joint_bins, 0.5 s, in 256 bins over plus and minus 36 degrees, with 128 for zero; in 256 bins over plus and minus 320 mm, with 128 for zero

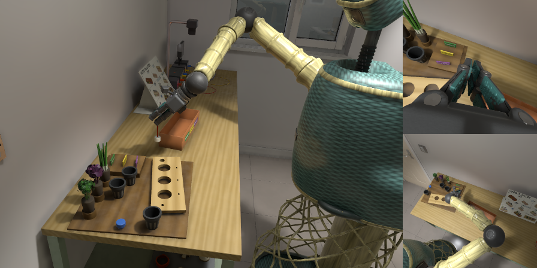R joints 120 27 58 118 58 57 94, 762 20 199, 67 13 -73, 19 -98 0, 4. Torso joints 657. Base. Camera 349 1071 735, 18 -87 -47, -97 -24 8

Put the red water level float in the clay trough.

131 148 117 116 132 122 113 4 128 128 128 128
